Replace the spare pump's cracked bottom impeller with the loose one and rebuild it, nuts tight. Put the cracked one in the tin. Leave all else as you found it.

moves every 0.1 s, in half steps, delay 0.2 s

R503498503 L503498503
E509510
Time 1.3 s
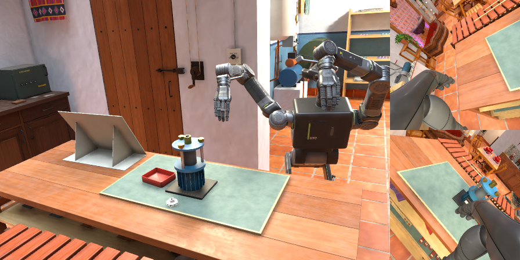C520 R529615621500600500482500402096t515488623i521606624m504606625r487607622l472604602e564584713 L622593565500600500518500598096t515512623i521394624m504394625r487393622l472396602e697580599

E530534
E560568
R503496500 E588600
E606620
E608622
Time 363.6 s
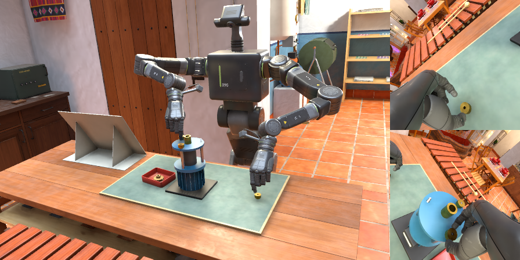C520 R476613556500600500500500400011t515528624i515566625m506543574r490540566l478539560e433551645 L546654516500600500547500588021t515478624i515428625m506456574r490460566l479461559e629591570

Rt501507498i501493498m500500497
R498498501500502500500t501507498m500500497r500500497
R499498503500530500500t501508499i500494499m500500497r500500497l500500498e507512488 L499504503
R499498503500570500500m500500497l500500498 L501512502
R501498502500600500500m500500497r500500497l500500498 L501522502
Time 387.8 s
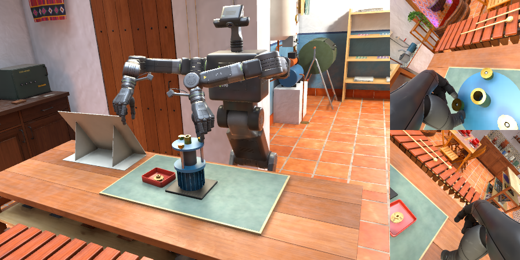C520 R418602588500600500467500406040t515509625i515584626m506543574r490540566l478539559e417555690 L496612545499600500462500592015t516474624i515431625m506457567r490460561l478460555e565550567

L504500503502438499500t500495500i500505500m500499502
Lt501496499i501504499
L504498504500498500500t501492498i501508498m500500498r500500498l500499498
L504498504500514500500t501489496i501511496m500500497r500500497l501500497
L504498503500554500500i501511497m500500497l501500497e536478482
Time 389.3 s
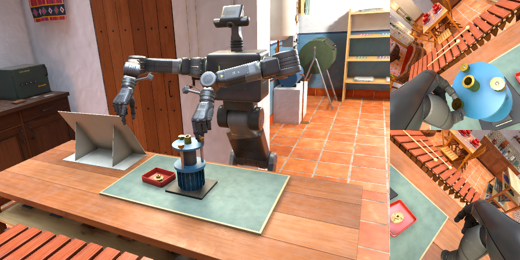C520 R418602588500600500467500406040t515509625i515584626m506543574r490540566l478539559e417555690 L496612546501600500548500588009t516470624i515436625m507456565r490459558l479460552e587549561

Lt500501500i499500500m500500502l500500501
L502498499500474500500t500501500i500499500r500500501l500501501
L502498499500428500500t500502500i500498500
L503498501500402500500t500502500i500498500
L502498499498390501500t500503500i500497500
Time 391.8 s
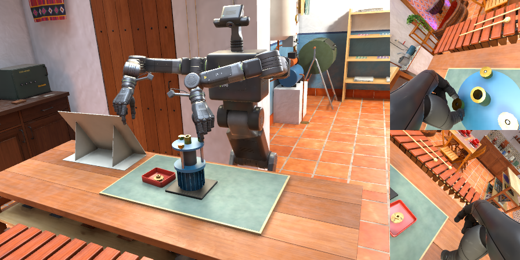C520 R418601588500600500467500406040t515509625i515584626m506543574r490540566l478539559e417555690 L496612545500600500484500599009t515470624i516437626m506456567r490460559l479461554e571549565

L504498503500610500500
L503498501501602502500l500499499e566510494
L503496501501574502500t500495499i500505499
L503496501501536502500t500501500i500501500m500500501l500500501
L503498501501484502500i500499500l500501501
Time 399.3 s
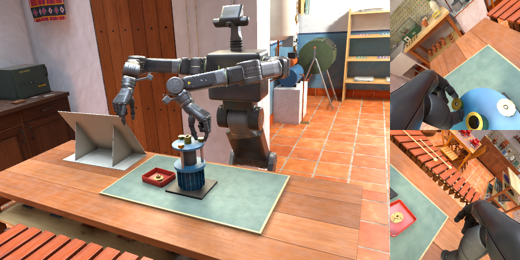C520 R418602588500600500467500406040t515509625i515584626m506543574r490540566l478539559e417555690 L496612545499600500411500546011t514471624i515434626m506456574r490460566l479461559e550557574

L503498501500604500500m500500497r500500497l501500497
L505498502500616500500t500492498i502510497m500500497r500500497l501500497
L505498502500616500500t500491498i502510497m500500497r500500497
L503498501500616500500t499490498i502511497m500500497r500500497l500500498
L503498501500618500500t498490497m500500497r500500497l500500498
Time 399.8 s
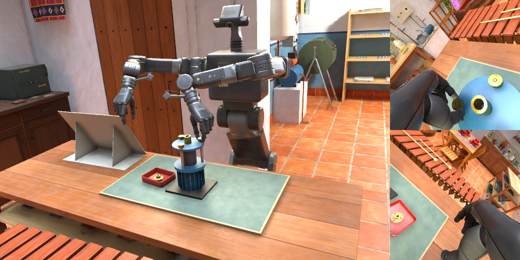C520 R418602588500600500467500406040t515509625i515584626m506543574r490540566l478539559e417555690 L496613545500600500446500584009t516470624i515436625m506456571r490460563l479461556e564551568

L503498501500618500500m500500497l500500498e599504480
L503498501501612502500m500500497r500499497l500499498
L503498501501604502500
L504498500501592502500t499493498i501508498r500499499e560518495
L504496498499556503500t500498500i500503500m500500501r500501501l500500501
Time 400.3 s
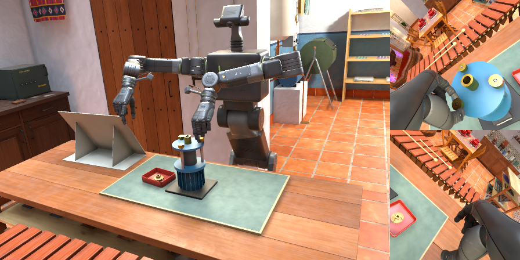C520 R418601588500600500467500406040t515509625i515584626m506543574r490540566l478539559e417555690 L496613546501600500553500585009t516470624i515436625m506456565r491460558l479461553e588551561

L502498499501512502500t500501500i500499500l500501501
L503498501501456502500t500502500e481512498
L503500501503414501500t500502500i500498500
L502498499501392502500t500503500i500498500
L502498499500384500500i500498499
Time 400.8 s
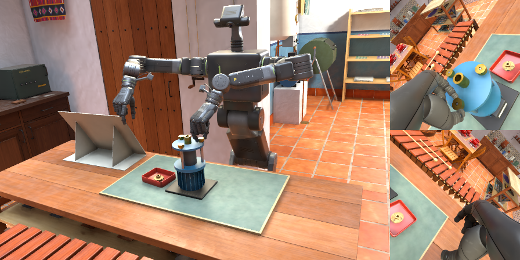C520 R418601588500600500467500406040t515509625i515584626m506543574r490540566l478539559e417555690 L497612545500600500581500559011t516471624i515435626m506456565r491460558l479460553e594554560

L502498499499382498500m500500501r500500501l500500501e393492519
L503498501499382498500t500501500m500499503r500500503l500500503e389488528
L503498501499380498500t500501500i500499500m500500506r500500503
L503498501499380498500t500498500i500501500m500501508r499499507l500500506e394514539
L504498503500382500500t500496500i500503500m500501506e397510544
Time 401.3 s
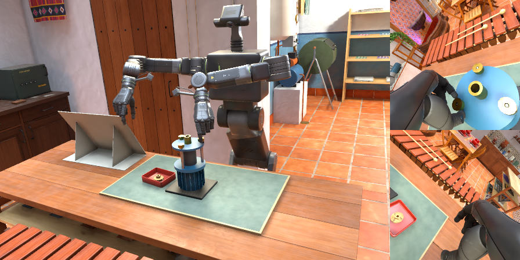C520 R418602588500600500467500406040t515509625i515584626m506543574r490540566l478539559e417555690 L496613545499600500488500599015t515474624i515431625m506456567r491461560l478461554e573553564

L504496503500388500500
L504496503500426500500t500496500i500503500r500500501
L504500503502466499500t500502500i500503500l501500500
L504498500500494500500i500504500
Lt500497499i500502499
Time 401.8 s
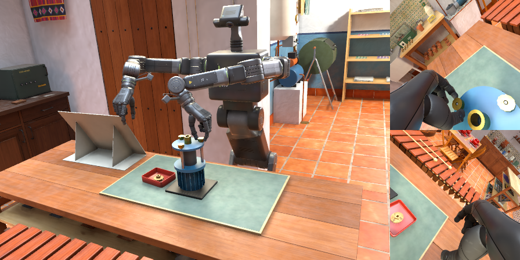C520 R418602588500600500467500406040t515509625i515584626m506543574r490540566l478539559e417555690 L496612545499600500413500549011t515471624i516433625m506457574r490460566l478461560e551556574

L504498503t500491498i500506498m500500498r500500497l500500498
Lt501488497i501509497m500500497
Lm500500497r500500497l501500497
L503498501m500500497r500500497l501499497
L503498501500504500500t500491498m500500497r500500497
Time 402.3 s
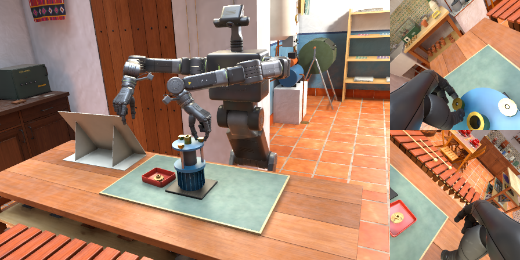C520 R418601588500600500467500406040t515509625i515584626m506543574r490540566l478539559e417555690 L496613545500600500411500546009t516470624i515436625m506457573r490460564l479461558e550557574

L503496501500542500500m500500497r500500497l500500498e523476488
L503498501500586500500m500500497r500500497l500500498e556454474
L504498500500612500500
L504498500500616500500i502510498m500500497r500499497l500499498
L504498500500616500500
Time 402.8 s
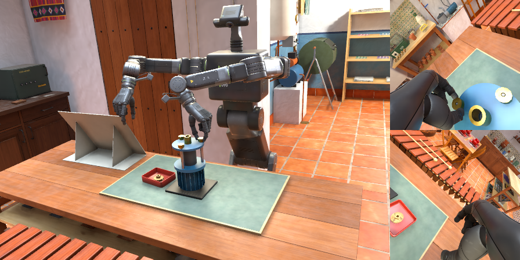C520 R418602588500600500467500406040t515509625i515584626m506543574r490540566l478539559e417555690 L496613545500600500422500562008t515469624i515435625m507457569r490460560l479460555e556552571

L503498501500616500500m500500497l500499498
L503498501501616502500
L503498501501616502500i501509497m500499498r500499499e602510481
L503498501501610502500
L503498501500602500500
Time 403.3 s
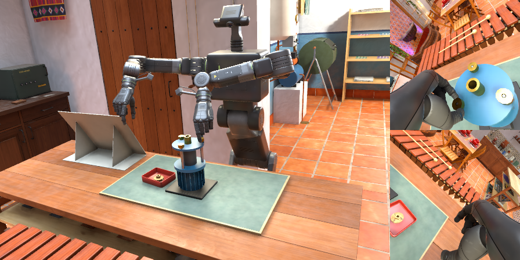C520 R418601588500600500467500406040t515509625i515584626m506543574r490540566l478539559e417555690 L496613545500600500524500597008t515470624i516436625m507456564r490459557l478459552e581549562

L502498499499578503500t500496499i501505499e545516496
L502498499499540503500t500501500i500501500m500501501r500501500
L503498501501490502500t500501500i500499500e497506499
L503498501503440501500t500501500i500498500
L501500502503408501500t500502500i501498500
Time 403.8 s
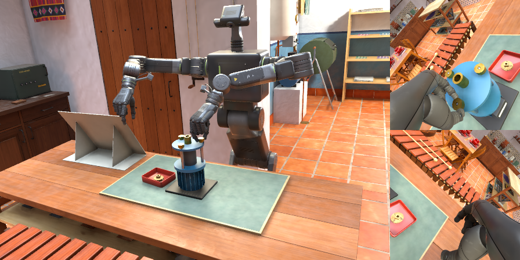C520 R418601588500600500467500406040t515509625i515584626m506543574r490540566l478539559e417555690 L497613545500600499583501555010t515471624i516435625m507456563r490459557l478459552e596552560

L500498500500390500500i500498500
L500498500499384498500i500499500e402490515
L502496499497380499500
L503496501497380499500t500502500m500500503r500501502l500501502e389506528
L503498501500382500500i500499500m500500506r500499504l500501503
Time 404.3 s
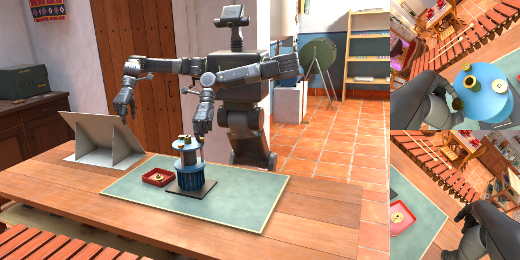C520 R418601588500600500467500406040t515509625i515584626m506543574r490540566l478539559e417555690 L496613545499600501523499597013t515473624i516432625m507457564r490459557l478459552e581551562

L504498503502382499500t500497500i500502500m499500510r500500509l501502508e394518539
L505498502501382497500i500503500
L504498503499396498500t500496500e415522544
L504500503500436500500t500499500i500503500
Lt500501500i499499500
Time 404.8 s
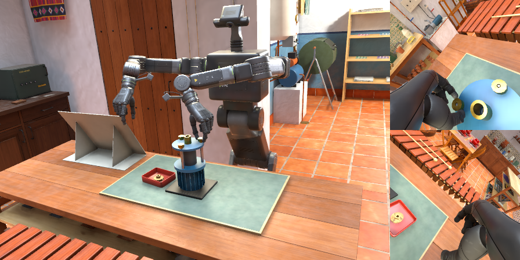C520 R418601588500600500467500406040t515509625i515584626m506543574r490540566l478539559e417555690 L496612545499600500428499569012t515472624i516433625m506457573r491460565l479461558e556554571

Lt500496499i500504499m500500499r500500499l500500499
L504498503500514500500t501493498i501506498m501500497r500500497l500500497
L503498501500556500500t500495499i500504499e536478482
L503498501500596500500m500500497r500500497l501500497
L505496502500614500500i500504499m500500497r500500497e582464464
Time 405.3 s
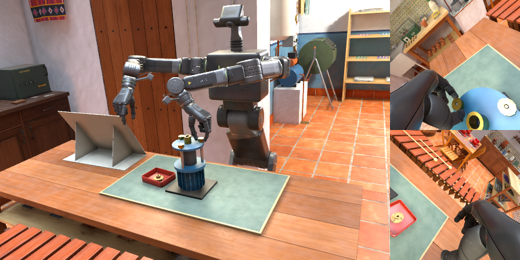C520 R418601588500600500467500406040t515509625i515584626m506543574r490540566l478539559e417555690 L496613545499600500413499549010t515471624i516435625m506457573r490460565l479461559e551556574

L505496502498616501500t500495499i501505499m500500497l500499498
L504498500498616501500t499494499i501506499m500500497r499500497l500499498
L503498501500616500500t499493498i501507498m500500497l500499498
L503498501500616500500t499491498i501507498m500500497r500499497l500499498e599502478
L503498501501616502500i501509498m500500497l500499498
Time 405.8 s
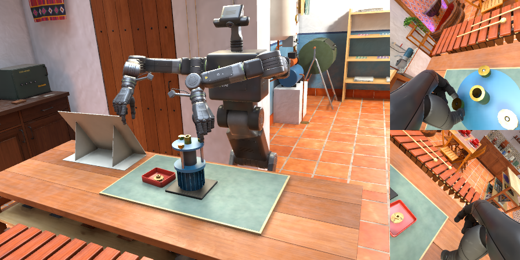C520 R418601588500600500467500406040t515509625i515584626m506543574r490540566l478539559e417555690 L496613545500600500488500599009t516470624i516436625m507457569r490460561l479460555e572549565

L503496501501610502500m500500497r500499498l500499498
L503498501501598502500i501508498e562516494
L502496499499566503500t500497499i501504499m500500501l500500501
Lt500501500i501500500r500500501
L502498499501474502500t500502500i500499500e490510498
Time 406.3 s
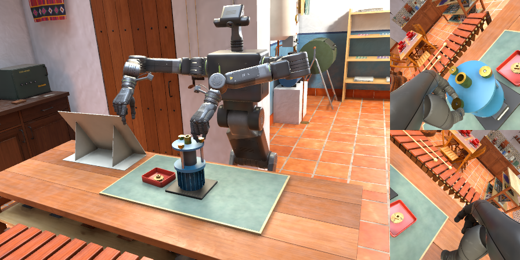C520 R418601588500600500467500406040t515509625i515584626m506543574r490540566l478539559e417555690 L496613546501600500576500565008t515469624i515435625m507457564r490459557l478459552e593551560

L502498499503428501500t500502500i500498500
L503498501500400500500
L500498500500388500500t500501500e410486511
L500498500500382500500
L502498499500382500500
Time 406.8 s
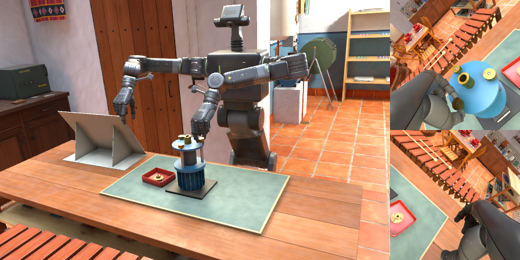C520 R418601588500600500467500406040t515509625i515584626m506543574r490540566l478539559e417555690 L497613545500600500555500584012t516472624i515433625m507457566r490459558l478459553e589552561

L503498501499380498500t500502500m500500502r500500502l500501501e390510530
L503498501499380498500m500500504r500502503l501501502
L504498503499380498500t499500500i500504500m499500508r500501507l501502506e396516542
L504498503500382500500t499500500
L504498503499408498500l500500504
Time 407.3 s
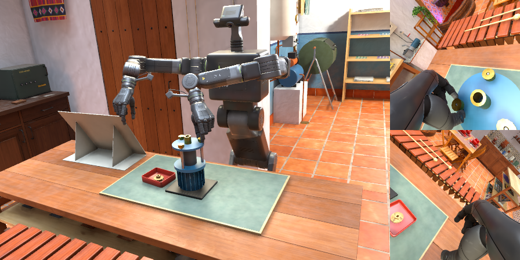C520 R418602588500600500467500406040t515509625i515584626m506543574r490540566l478539559e417555690 L496613545499600500466500594014t516473624i516433625m507457567r490459559l478460554e564553567

L504498504502452499500t500499500i500501500
L504498504500486500500t500495499i500505499m500500499l500499499
Lt501491498i501509497m501500497r500500497l500500497
L504498503t501490498i501511497l501500497
L502498504500508500500t501490498i501511497m500500497r500500497
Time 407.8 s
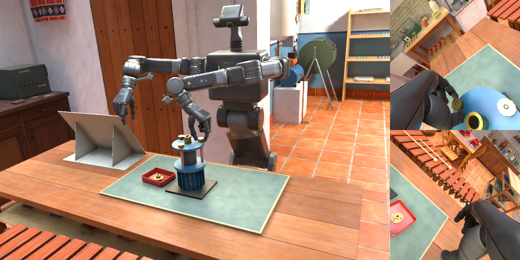C520 R418602588500600500467500406040t515509625i515584626m506543574r490540566l478539559e417555690 L496613545500600500411500546012t515472624i516434626m506457574r490460566l479461559e550557574

L501498502500546500500m500500497r500500497l501499498e530482485
L503498501500590500500m500500497l500500498
L505498502500614500500t500492498i502512497m500500497r500500497l500500498e584462463
L505498502500618500500m500500497r500500497l500500498
L503498501500618500500
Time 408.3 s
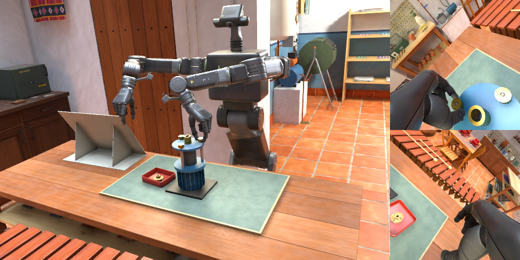C520 R418601588501600500467500406040t515509625i515584626m506543574r490540566l478539559e417555690 L496613545500600500429500571009t516470624i515436625m507457569r490460561l479460555e556554571

L503498501500618500500t498491498m500500497r500499498l500499498e600486473
L503498501500616500500
L503498501500616500500
L503498501501610502500m500499498r499499498l500499499e588514488
L504498500501604502500i501510497m500499499e571508494
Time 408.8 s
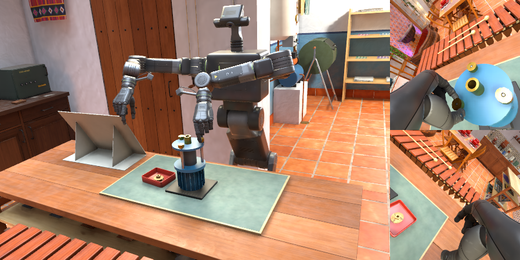C520 R418601588500600500467500406040t515509625i515584626m506543574r490540566l478539559e417555690 L496613545501600500525500597009t516471624i516436625m507457564r490459558l479459552e581549562

L504498498499574503500t500496499i501505499r500499500
L504498498499534503500t500501500i500501500m500501501r501501501l500501501
L502498499501484502500t500501500i500499500
L503498501503436501500t500502500i500498500
L503498501500406500500t500502500i500498500
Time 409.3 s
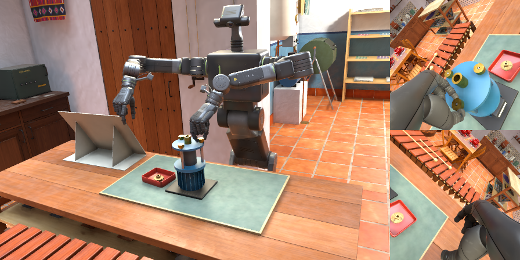C520 R418601588500600500467500406040t515509625i515584626m506543574r490540566l478539559e417555690 L496613545500600499583500556010t516471624i516436625m507456563r490458557l478459551e595551560

L502498499500390500500t500503500i500498500
L502498499500384500500i500498500e399490516
L503498501500382500500m500500504r499500503l500500502
L503496501497382499500m500500506r499500504
L503498501499380498500m500499507r500501504l501501505e392520533
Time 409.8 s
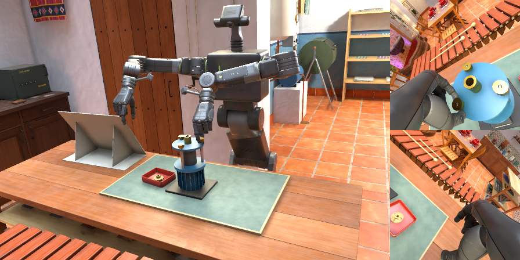C520 R418601588500600500467500406040t515509625i515584626m506543574r490540566l478539559e417555690 L496613545500600501521499598015t516475624i515432626m507457564r491459558l478460552e580549562

L503498501500382500500t500495500i500506500m499500507r500500506l501501506
L504498503500382500500
L504500503502400499500t499495500i500506500
L504500503502442499500t499500500i500503499
Lt500497499i500507498m500499500l500500499
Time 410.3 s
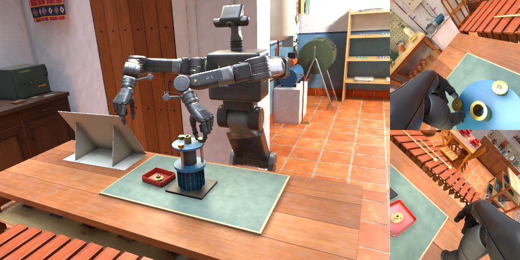C520 R418601588500600500467500406040t515509625i515584626m506543574r490540566l478539559e417555690 L496613545499600499426500567011t516472624i516435626m506457573r490460565l479461559e556555571

Lt501492498i501511497m500500497r500500497l500500497
Lt502489497i502513496
L502496504500504500500t501488497m500500497r500500497l501500497
L501496502500538500500t502483494i503517494m500500497r500500497l501499498e522480489
L501496502498582501500t501483495m500500497l501499498
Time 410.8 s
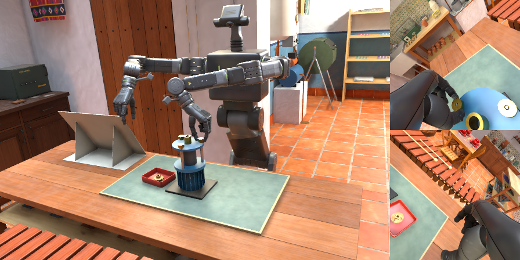C520 R418601588500600500467500406040t515509625i515584626m506543574r490540566l478539559e417555690 L497613545500600500411500546009t515471624i515437625m506457572r490460564l479461557e550558574

L503496501498610501500i502519494m500500497r500500497l500500498
L503496501500618500500m500500497r500500497l500500498e590468465
L503498501500616500500t502484495m500500497l500500498
L504498503500616500500m500500497r500499497l500499498e600482473
L504496503500618500500
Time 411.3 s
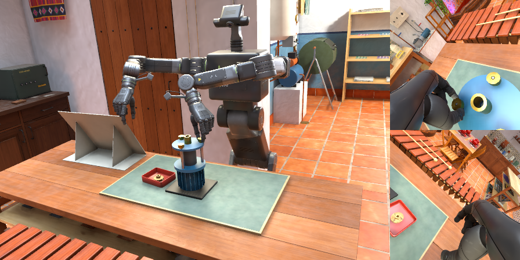C520 R418601588500600500467500406040t515509625i515584626m506543574r490540566l478539559e417555690 L496613545500600500461500592008t515470624i515437626m506457567r490460560l479460554e565551567

L504498503500618500500m500499498l500499498
L503498501501610502500e585514487
L503498501501602502500i503518493m500499498r499499499l500499499e571506494
L503496501501580502500
L503496501501544502500
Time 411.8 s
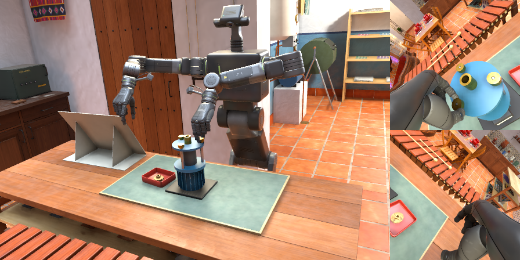C520 R418601588500600500467500406040t515509625i515584626m506543574r490540566l478539559e417555690 L496613545500600499558500581008t516470624i515437626m506456564r490459557l478459551e589550561

Lt499483495r500498499
L503496501
hold
hold
hold
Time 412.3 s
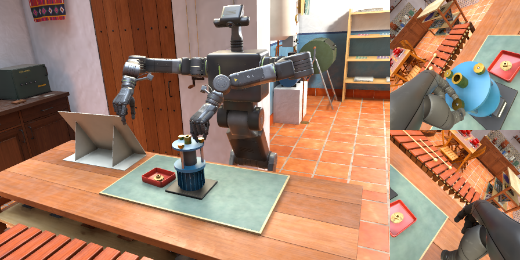C520 R418602588500600500467500406040t515509625i515584626m506543574r490540566l478539559e417555690 L496613545500600500584500555009t517470624i515437625m506455562r490457556l478458551e595551560

hold
L504496503
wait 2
Lt499487495i503515495
Lt499495499i501506499
Lt500501500i500499500
L504496503500494500500t500501500
L504496503500462500500t500502500i500499500e484506499
L501498502500424500500t500502500i500498500
L501498502500398500500t500504500i500497499
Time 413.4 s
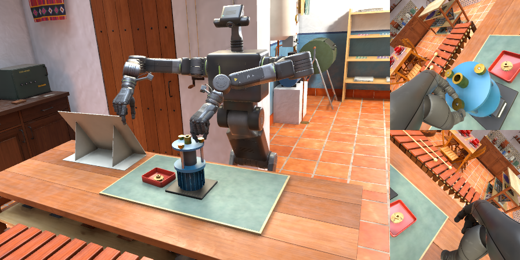C520 R418601588500600500467500406040t515509625i515584626m506543574r490540566l478539559e417555690 L497613545500600500581500559011t517471624i515435626m506455562r490457556l478458551e595551560

L501498502500388500500t498499500i500502499m500501505r500502505l500502504
L503498501500382500500t498495500i500501500m500501512r500503511l501503509e395492518
L503498501499384498500t499495500i500499500
L503496501499414498500t500496500
L504498503499460498500t501496499i501505499m500500502r500500501l500500501
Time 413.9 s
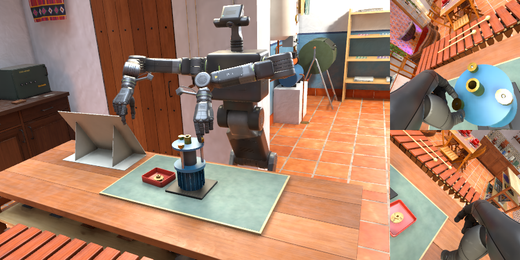C520 R418601588500600500467500406040t515509625i515584626m506543574r490540566l478539559e417555690 L496613546499600500502500600010t515471624i515434625m506457570r490459563l479461557e579551562

Lt501489497i501513497m500500497r500500497l500500498
Lt502483494i503519494l501500497
Lm500500497r500500497
L503498501500514500500t501482494i502517495m500500497r500500497l501499497
L503498501500554500500m500500497r500500497e546490489
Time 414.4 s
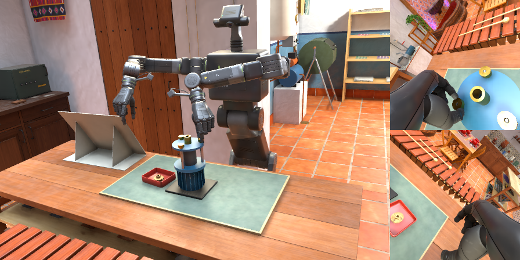C520 R418601588500600500467500406040t515509625i515584626m506543574r490540566l478539559e417555690 L496612546500600500475500597008t515469624i516435625m506457571r490460563l479461557e569552565

L504498500500594500500m500500497r500500497l500500498
L504498500500614500500t501484495i503516495m500500497r500500497l500500498
L504498500500614500500m500500497l500500498e595510484
L503498501501610502500t497484495i503517495m500500497r500499497l500499498
L501498502501600502500m500500497l500499498e561502497
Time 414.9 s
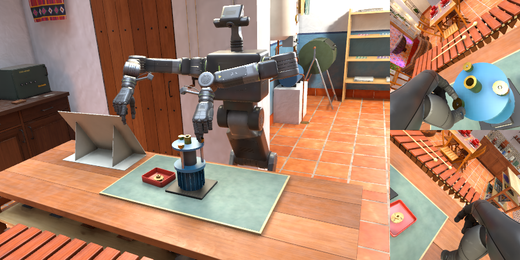C520 R418601588500600500467500406040t515509625i515584626m506543574r490540566l478539559e417555690 L497613546501600500539500592007t519468624i515436625m506456567r490460559l479460554e582551562

L501498502499568503500t493485494i503517494m500499498
L501498502499530503500t492485495i503518494r500499499l500499499
L505498497
hold
Li503515495m500499499r499499499
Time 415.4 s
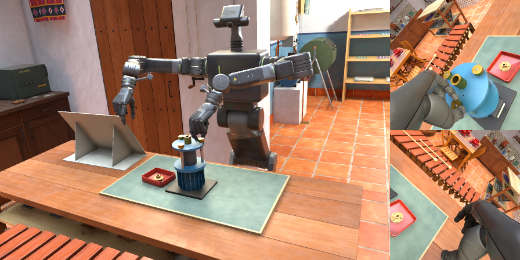C520 R418602588501600500467500406040t515509625i515584626m506543574r490540566l478539559e417555690 L496613547500600499584501554005t518467624i515438625m507456563r490459557l478459551e595552560

L504498500500500500500
hold
hold
hold
hold
L506498495t497493498i501508498
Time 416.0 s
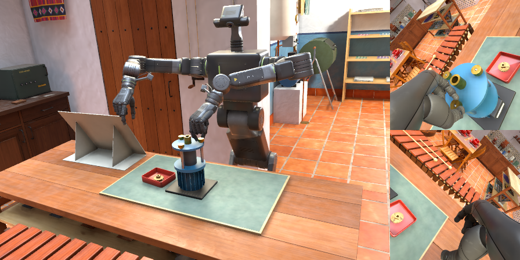C520 R418601588500600500467500406040t515509625i515584626m506543574r490540566l478539559e417555689 L496613547499600499584501554005t518466624i516438625m507455562r490458556l478459551e596552560

L507498492t501500500i500501500
L509498491502496499500t500501500i500499500
L508498494502490499500t499501500i500498500
L507500496500456500500t498502500i500498500e481512498
L504500498499418498500t498502500i500498500
L502500499500394500500t498502499i500498499
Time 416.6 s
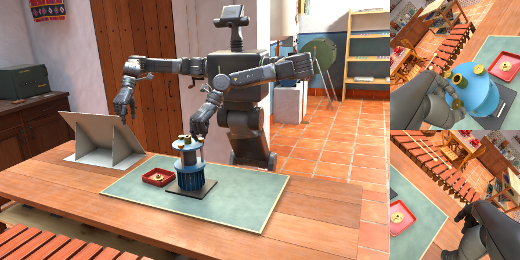C520 R418601588500600500467500406040t515509625i515584626m506543574r490540566l478539559e417555690 L496612546500600500581500558009t520469624i516435625m507455562r490458556l478459551e596552560

L501496502500386500500t496500500i499500500m500502509r500502507l501502506
L501496502500382500500t498491498i500507498m500502510r500502509l501502507e395492518
L501496502499386498500t500484496i501514496m500501506r500501505l501501504
L501496502499420498500t502481494i502517495m500499498r500499498l500499498
L501498502499464498500m500500497r500500497l501500498
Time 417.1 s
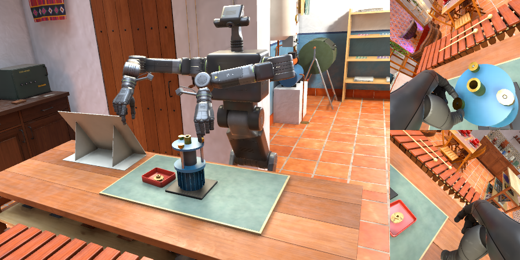C520 R418601588500600500467500406040t515509625i515584626m506543574r490540566l478539559e417555690 L497613545499600500501500600010t514470624i516435625m507457571r490460563l479461557e579553562

L503498501500490500500t505482495m500500497r500500497l500500498
Lt506483495m500500497r500499497l500499498
L504496503500500500500t506487496i501510497r500499497l500499498
L503498501500518500500t505492498i500505499m500500497r500499497l500499498
L503498501500560500500t505490497i500507498m500499497r500499498l500499498e549492487
